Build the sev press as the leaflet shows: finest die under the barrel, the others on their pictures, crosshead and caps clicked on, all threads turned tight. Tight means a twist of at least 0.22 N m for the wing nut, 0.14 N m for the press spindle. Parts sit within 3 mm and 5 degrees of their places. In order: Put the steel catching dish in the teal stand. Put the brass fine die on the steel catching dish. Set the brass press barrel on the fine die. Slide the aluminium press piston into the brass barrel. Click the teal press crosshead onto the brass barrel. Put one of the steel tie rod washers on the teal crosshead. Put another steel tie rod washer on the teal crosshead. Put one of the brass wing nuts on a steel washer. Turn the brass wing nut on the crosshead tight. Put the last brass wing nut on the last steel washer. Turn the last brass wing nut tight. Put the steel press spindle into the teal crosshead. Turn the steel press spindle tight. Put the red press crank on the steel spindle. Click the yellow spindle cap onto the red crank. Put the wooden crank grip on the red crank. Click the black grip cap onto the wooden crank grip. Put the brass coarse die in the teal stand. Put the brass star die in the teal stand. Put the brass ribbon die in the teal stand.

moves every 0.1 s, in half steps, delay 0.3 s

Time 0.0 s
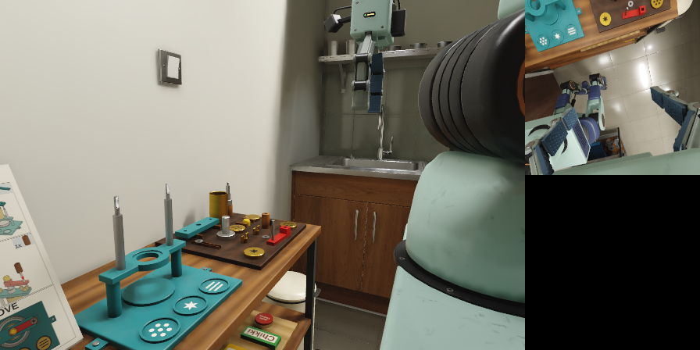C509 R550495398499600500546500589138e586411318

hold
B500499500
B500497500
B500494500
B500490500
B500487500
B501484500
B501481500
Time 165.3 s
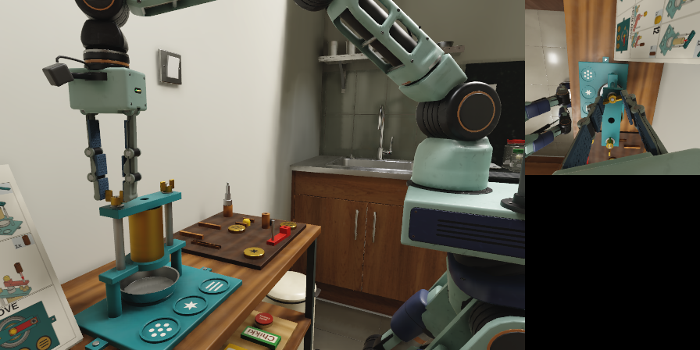C509 R441526377499600500406499534037e525438396

R502502502500610500500
R502502502502610500500e504504471
R502502502502610500500
R502502500500610500500
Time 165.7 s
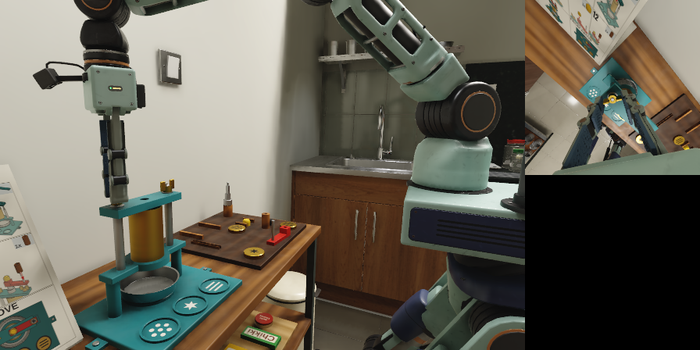C509 R441526377499600500460499592037e526438392

R502502502500608500500
R502502500500610498500
R502502500500608498500
R502502500500606500500
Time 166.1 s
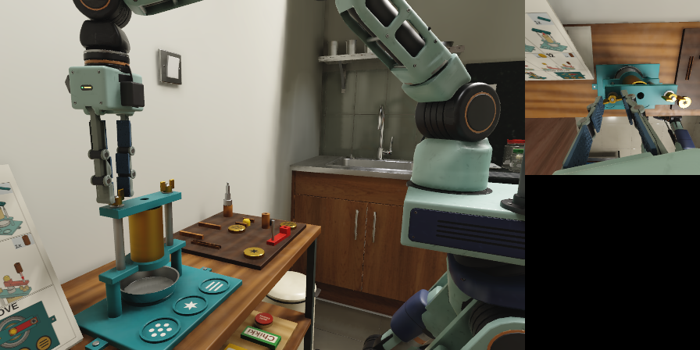C509 R441526377499600500540501592037e527438387

R502502500500608500500
R500502500500610500500
R500502500500608500500
R500502500500608500500
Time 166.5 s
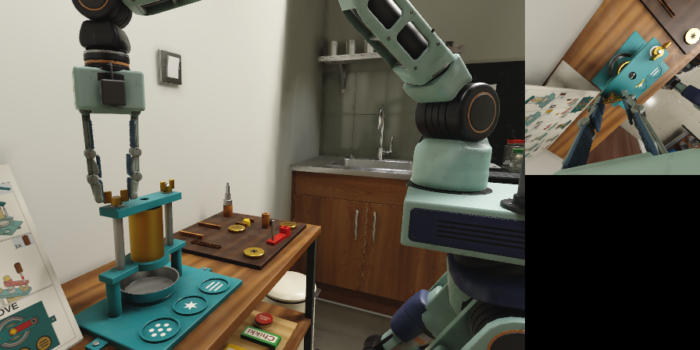C509 R441526377499600500594501534037e527440382

R500502500500610500500e502508471
R500502500500610500500
R500502500500608500500
R500502500500606500500
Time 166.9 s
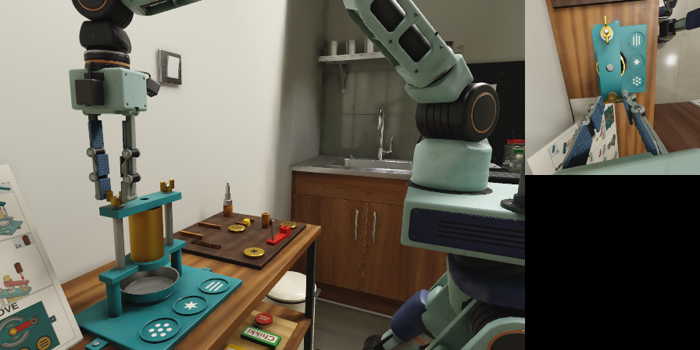C509 R441526377499600499589501455037e528441378

R500502500500596500500
R500502500500578500500
R500502502500544500500
hold
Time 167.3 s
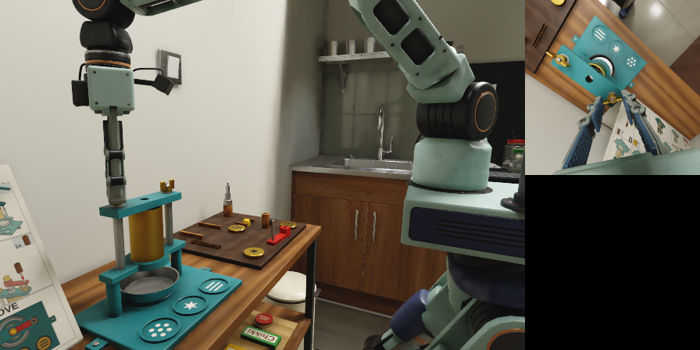C509 R441526377498600500531500405037e529443373

hold
R500502500500500500512
hold
hold
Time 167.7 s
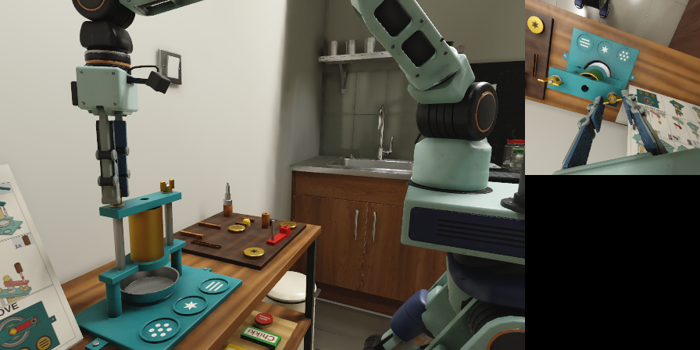C509 R441526377498600500512500401037e529443372

hold
R500498500500494500500
R500500500500468500500
R500500500500438500500
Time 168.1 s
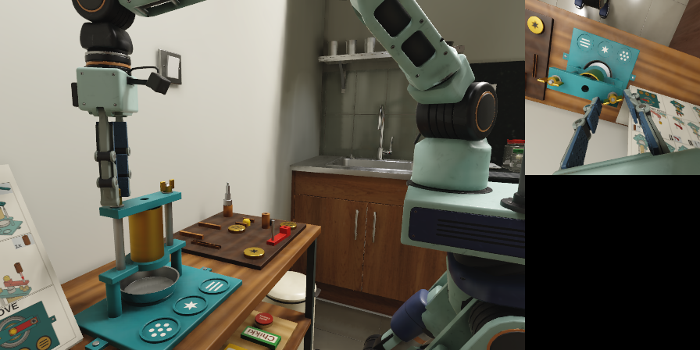C509 R441526377498600500512500401049e529443372

R500500500502414500500
R498498500502400500500
R500498500500392500500
R500500502500390500500
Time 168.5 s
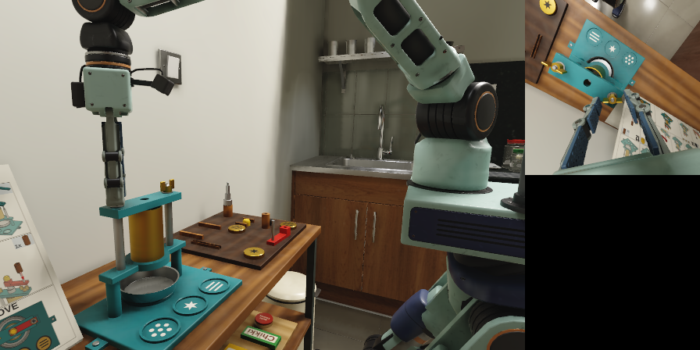C509 R441526377498600500551501414049e529442374

R500500500500390500500e499494515
R500500498500390500500
R500500500502392500500
R500500502502392500500
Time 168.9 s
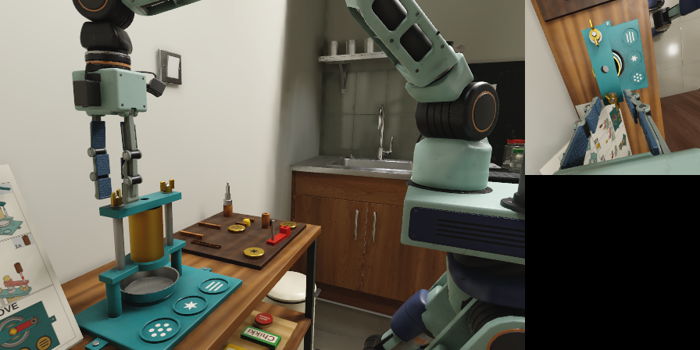C509 R441526377498600500598502478049e528440378

R500500500500390500500
R500500500500392500500
R500500500500390500500
R500500500500392500500
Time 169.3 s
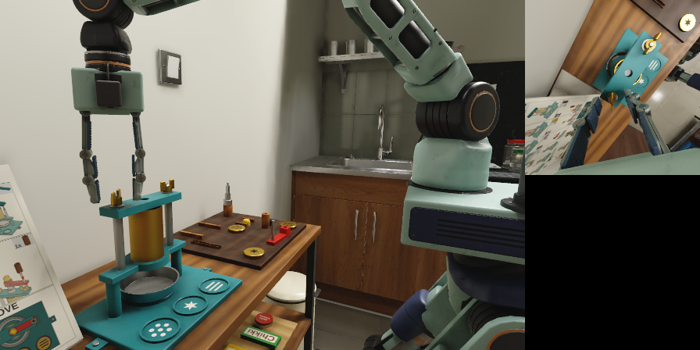C509 R441526377498600500583501555049e528438383

R500500500502392500500
R500500500502394500500
R500500498500390500500
R500500500500392500500
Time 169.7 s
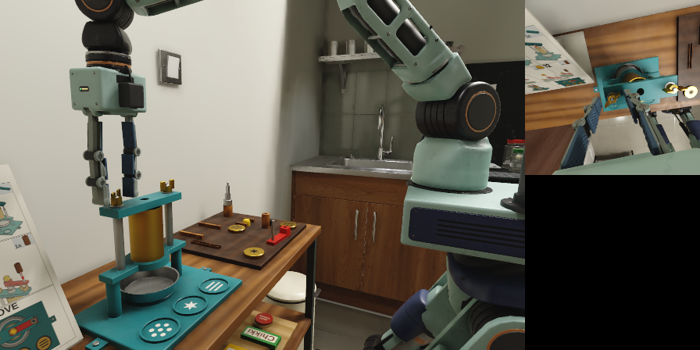C509 R441526378498600500516500599049e527437388

R500498500500392500500
R500500500500390500500
R500500500500392500500
R500500500500392500500e497502515
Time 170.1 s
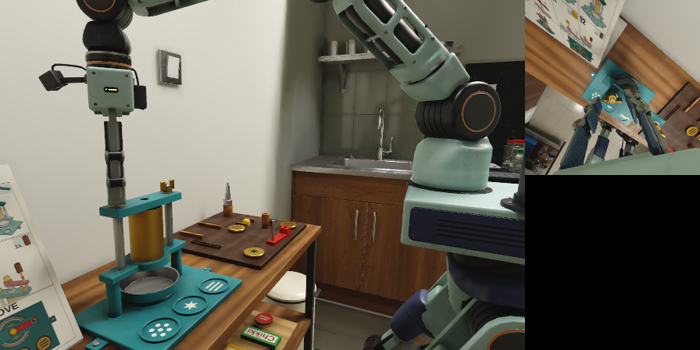C509 R441526377498600500439499579049e526437393

R500500500500390502500
R500500500502390502500
R500500500502390500500
R500500500502392500500
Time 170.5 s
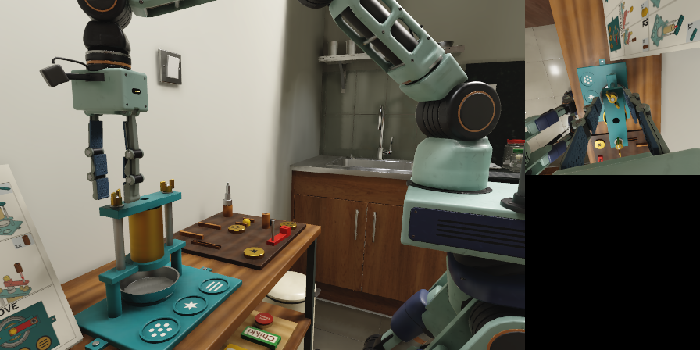C509 R441526377498600499401498511049e526437398

R500500500500392500500
R502500500500392500500
R500500500500390500500
R500500500502396500500
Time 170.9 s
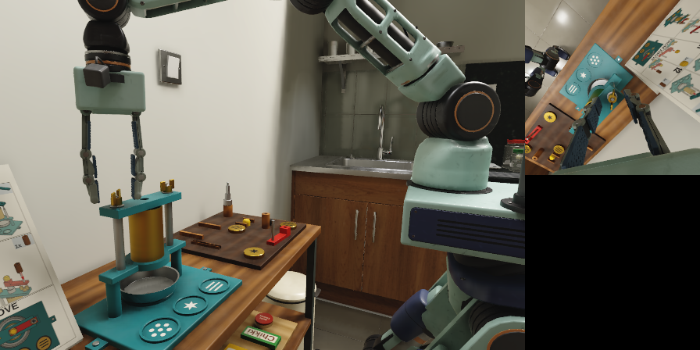C509 R441526377498600500424498435049e524438402

R498500500500406500500
R500500500500422500500
R500502502500454500500
hold
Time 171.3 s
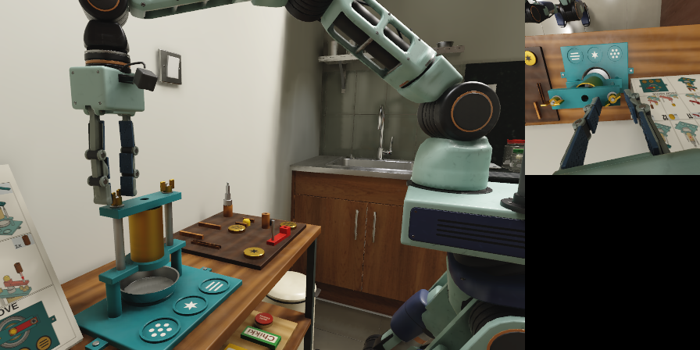C509 R441526377499600500492500400049e523440407

R500500500500498500500
R500500500500500500460
R500498500500500500460
R500500500500502500460
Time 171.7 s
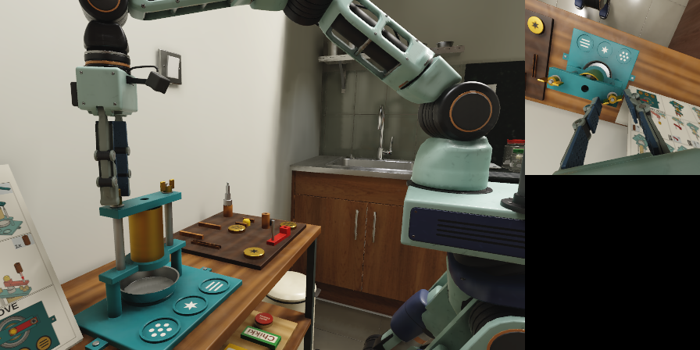C509 R441526377499600500513500401049e522440408

R500500500500502500460
R500500500500500500490
R500500500500500500490
R500500500500500500490
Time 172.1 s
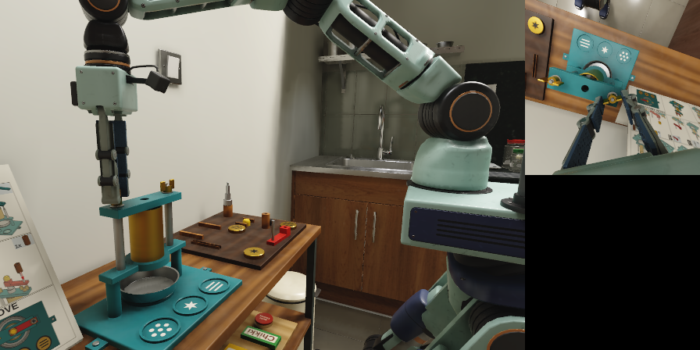C509 R441526377499600500512500401037e522440408

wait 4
R500500500500532500500
R500500500500566500500
R500500500500588500500
R500502500500600500500
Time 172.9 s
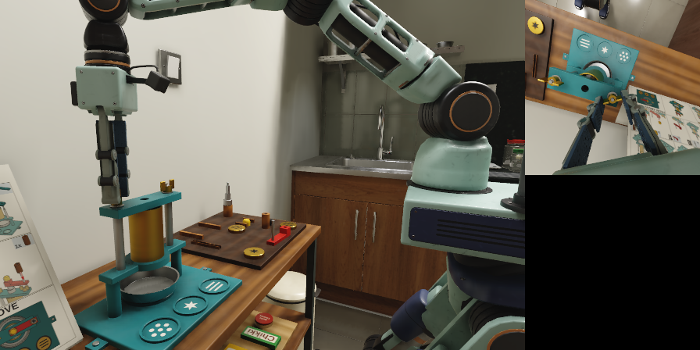C509 R441526377499600500509500400037e523440407

R500502500500606500500
R500502500500610500500
R500502500500606500500
R500502500500606500500
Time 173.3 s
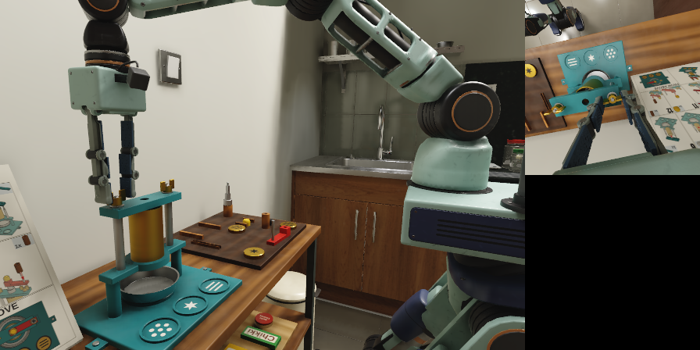C509 R441526377498600500444499417037e524439403

R500502502500608498500
R500502502500610498500
R500502502500608500500e505498473
R500502502500610498500
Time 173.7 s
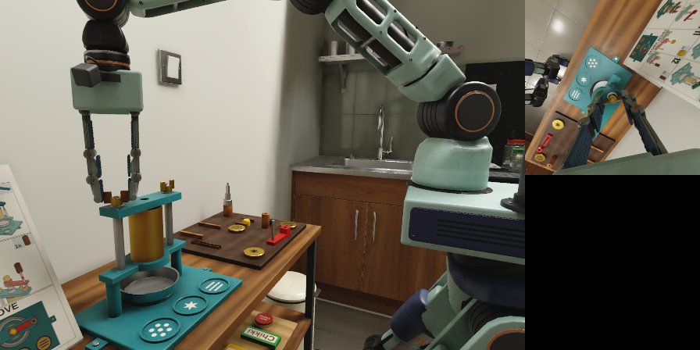C509 R441526377499600500401499484037e525438399

R500502502500608498500
R502502500500608498500
R502502500500608498500
R502502502500610498500
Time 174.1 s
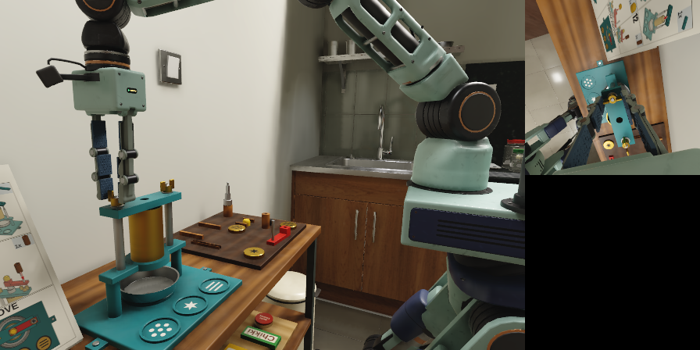C509 R441526377498600500421499561037e526438394

R502502502500608498500
R502502502500608498500
R502502500498608498500
R502502500498608498500
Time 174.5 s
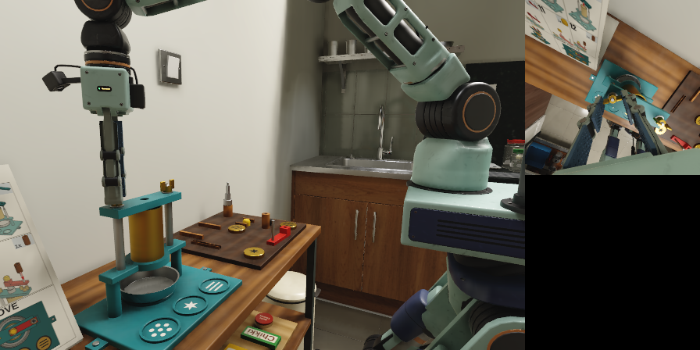C509 R441526377498600500490500600037e527438389

R502502500498608498500
R502502500498608500500
R502502500500608500500
R502502500500608500500e505506473
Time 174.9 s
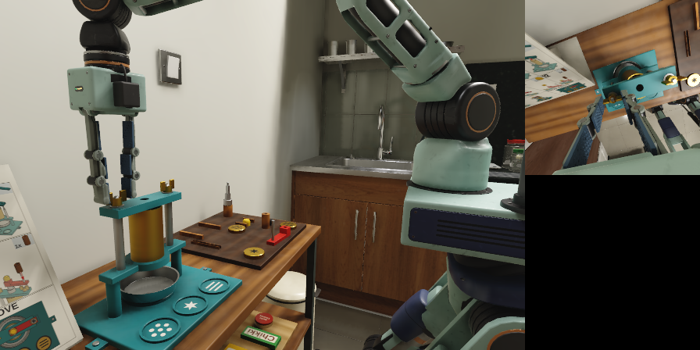C509 R441526377499600500566501575037e527439385

R500502500500610500500
R500502500500608500500
R500502500500608500500
R500502500500610500500
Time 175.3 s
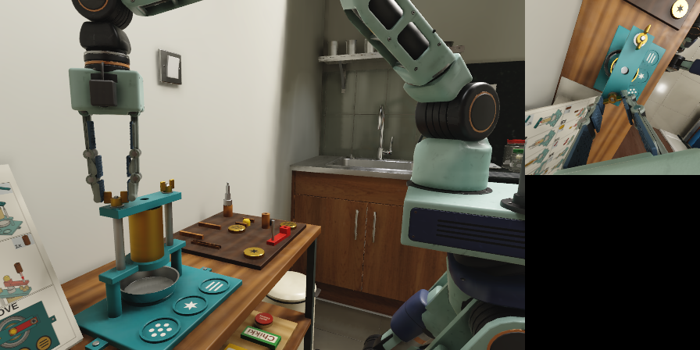C509 R441526377499600500600501504037e528440380

R500502500500610500500
R500502500500606500500
R500502500500596500500
R500502500500578500500
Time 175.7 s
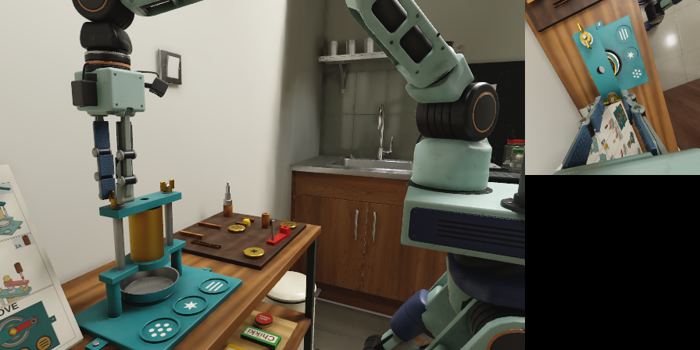C509 R441526377498600500572501430037e528442375

R500502500500544500500
hold
hold
R500502502500500500512
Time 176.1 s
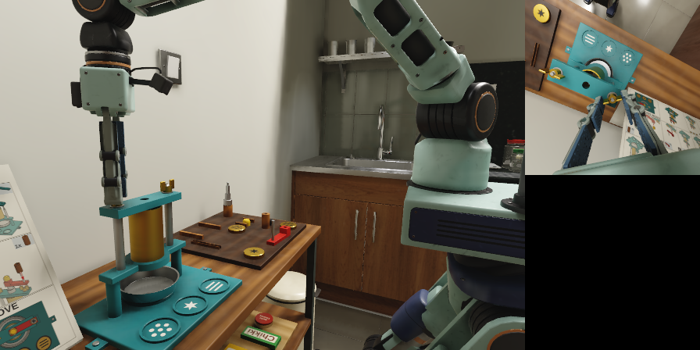C509 R441526377498600500515500401037e529443372

hold
hold
hold
R500498498500494500500
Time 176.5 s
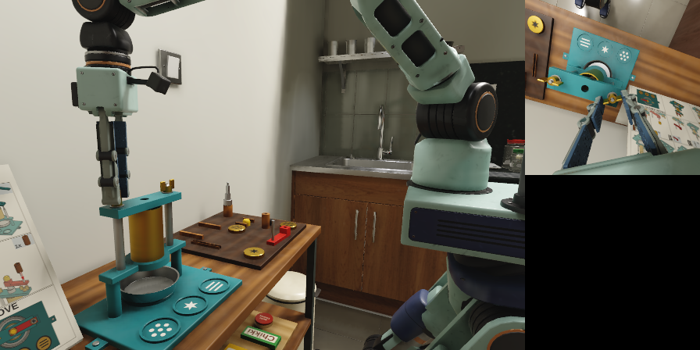C509 R441527377498600500512500401042e529443372

R500500498500468500500
R500500500500438500500e497498507
R498500502500414500500
R498500500500400500500
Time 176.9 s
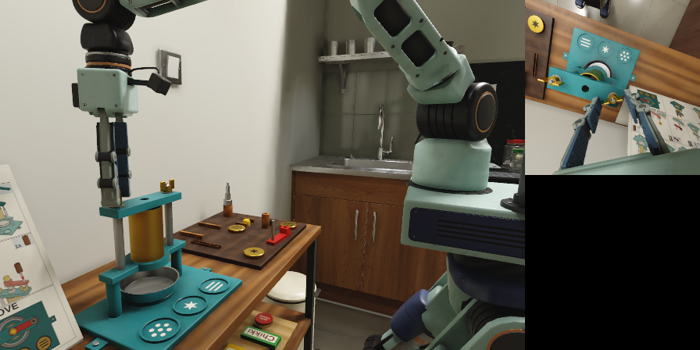C509 R441527377498600500517500402049e529443373

R500498500502394500500
R500500500502390500500
R500500498500390500500
R500500500500390500500
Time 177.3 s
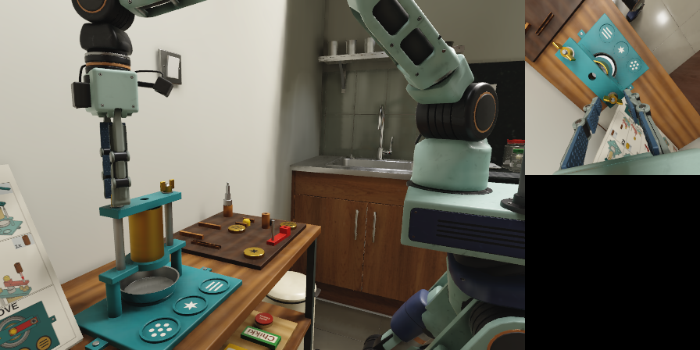C509 R441527378498600500574501433049e528441376

R502500500500390500500
R500500500500390500500
R500500500500394500500
R500500500500394500500
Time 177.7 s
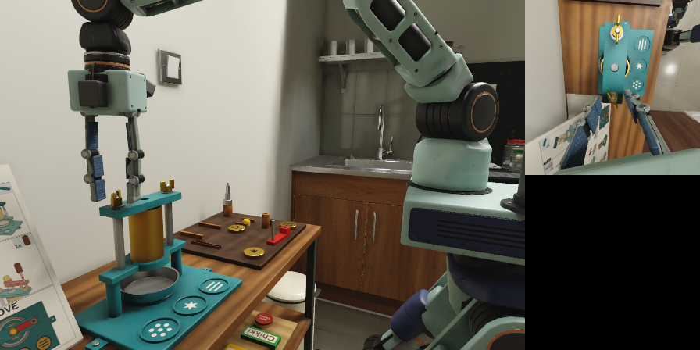C509 R441527377498600500600502509049e528439381

R500500500500394500500
R500500500500392500500e499496515
R500500500500392500500
R500500498502392500500
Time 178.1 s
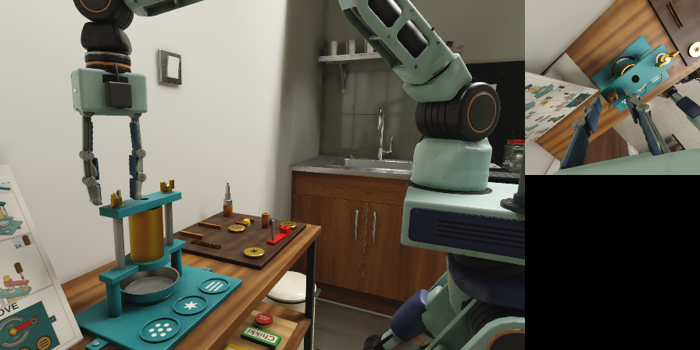C509 R441527377498600500561501579049e527438387

R498500502502392502500
R500500500500392500500
R502498500500392500500
R500500500500392500500
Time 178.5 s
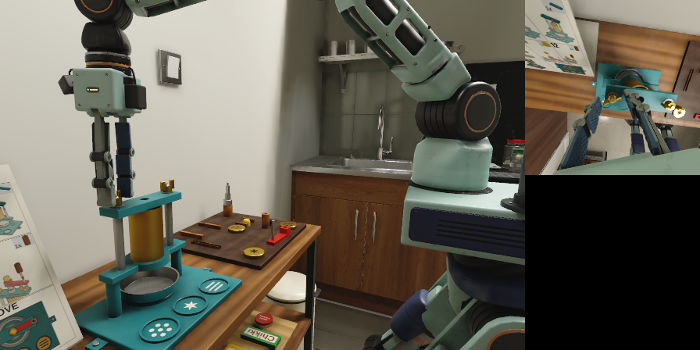C509 R441527377498600500485499599049e527437390

R500500500500392500500
R500500500500392500500
R500500500500392500500
R500500500502394502500
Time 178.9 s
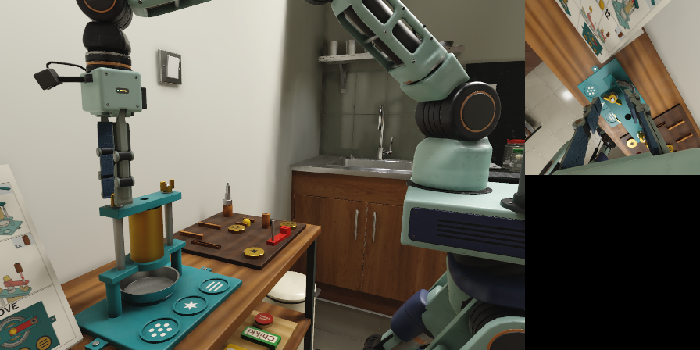C509 R441527377498600500418499557049e526437396

R500500500502390502500
R500500500500392500500
R498500500500392500500
R500500500500392500500
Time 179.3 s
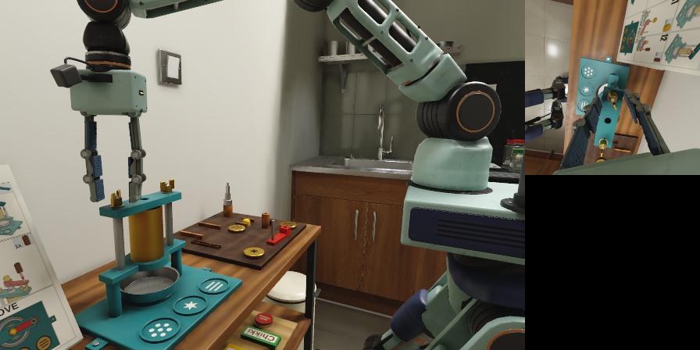C509 R441527377498600500402498479049e525438400

R502500500500392500500
R500500500500394500500e497506513
R500500500502404500500
R500500498502422500500
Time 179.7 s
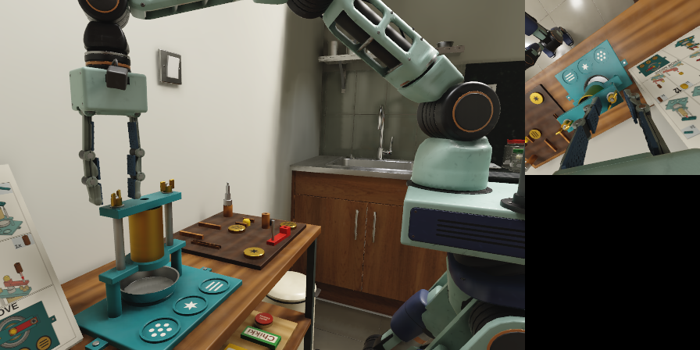C509 R441527377498600500448499415049e523439405

R500500500500454500500
hold
hold
R500500500500500500460
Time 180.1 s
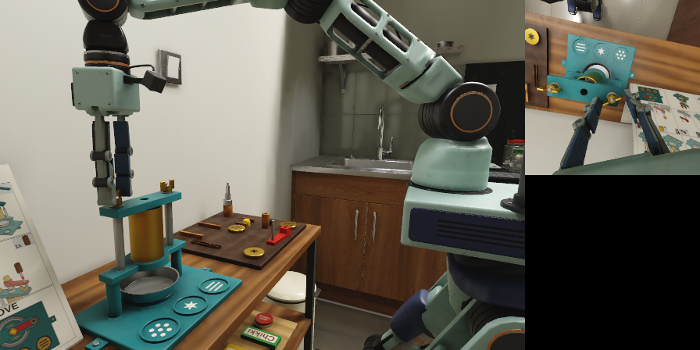C509 R441527377499600500510500401049e522441407

R500500500500500500460
R500500500500502500460
R500500500500502500462
hold
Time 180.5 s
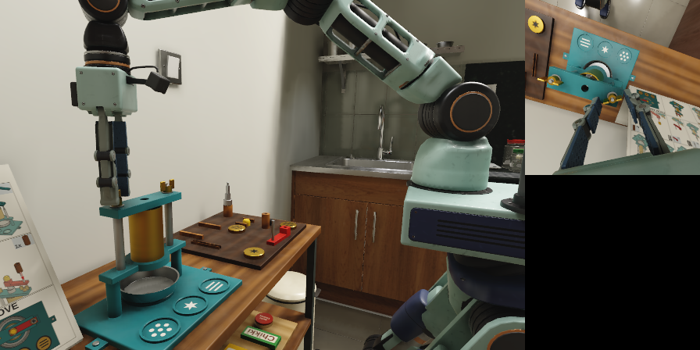C509 R441527377499600500513500401042e522440407

hold
hold
hold
R500500500500532500500
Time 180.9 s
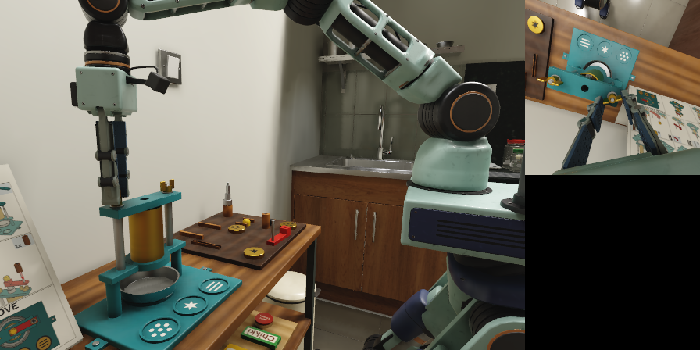C509 R441527377499600500512500401037e522440407

R500502500500566500500
R500502500500588500500
R500502500500602500500
R500502500500608500500
R500502500500608500500
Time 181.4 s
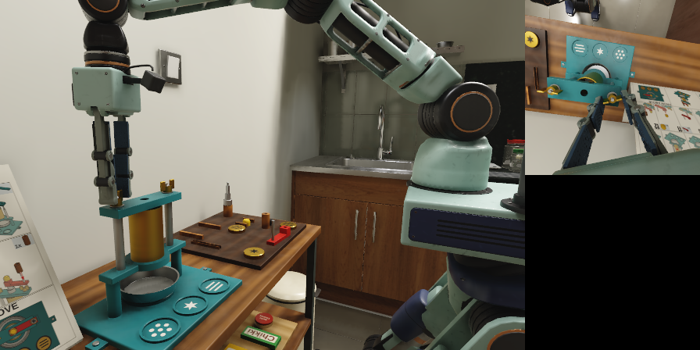C509 R441527377499600500480500402037e523440405

R500502500500610500500
R500502500500610500500
R500502500500610500500
R500502500500610500500
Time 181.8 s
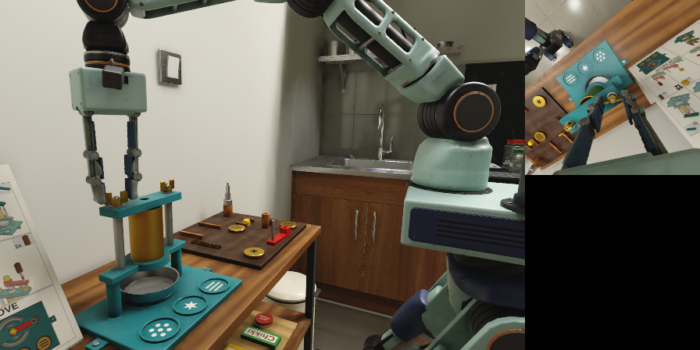C509 R441527377499600500416499446037e524439401

R500502500500610500500
R500502500500610500500
R500502500500610500500
R500502500500608500500
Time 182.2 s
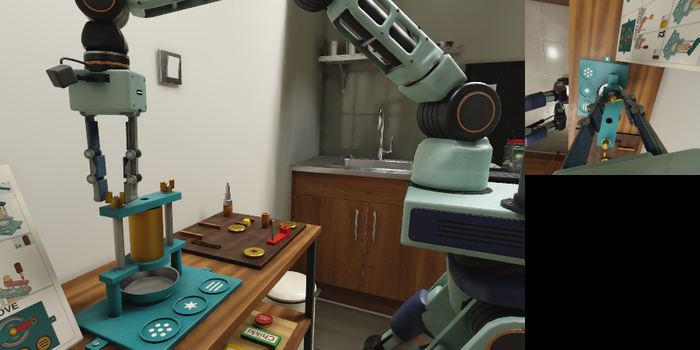C509 R441527377499600500403499525037e525438396

R500502500500608500500
R500502500500608500500
R500502500500596500500
R500502500500582500500
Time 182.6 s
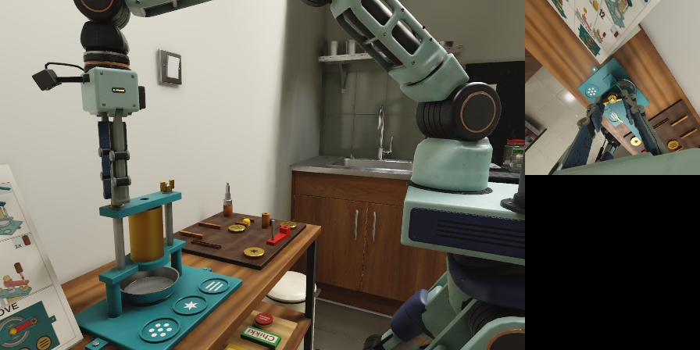C509 R441527377499600500452499588037e526438392

R500502500500568500500e504500481
R500502500500554500500
R500502500500540500500
R500502500500528500500
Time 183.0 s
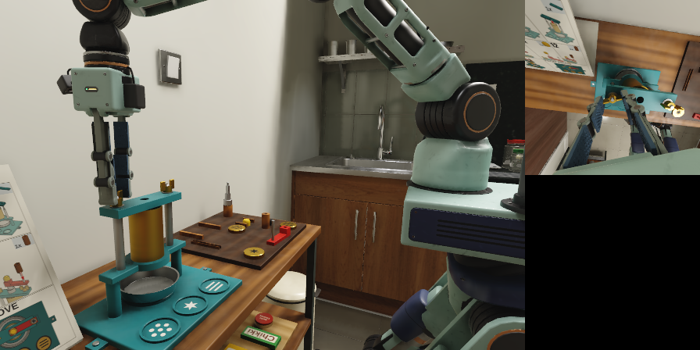C509 R441527377499600500518500598037e527438388

R500502500500516500500
hold
hold
R500502500500502500510
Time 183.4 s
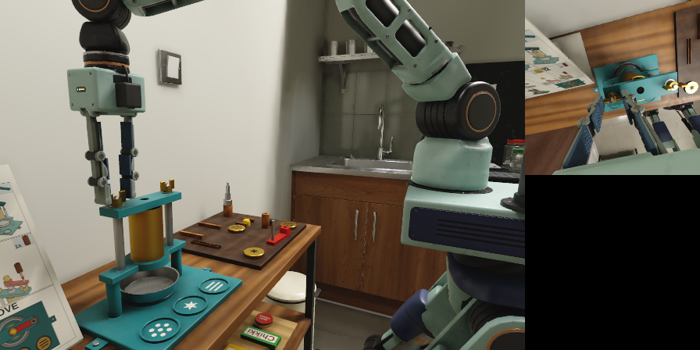C509 R441527377499600500543500590037e527439386

hold
hold
hold
hold
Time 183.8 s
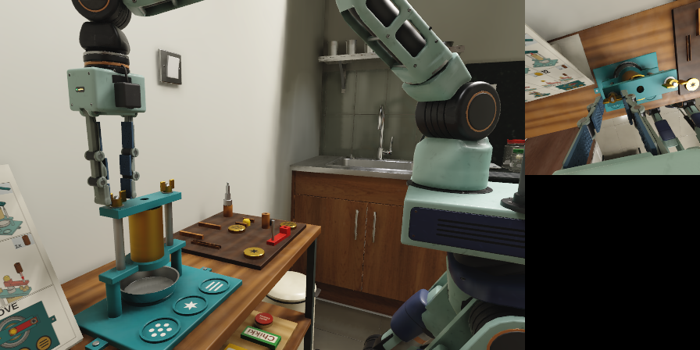C509 R441527377499600500544500590039e527439386

hold
R500482500
R501466504
R504460520
R510468539500502500497
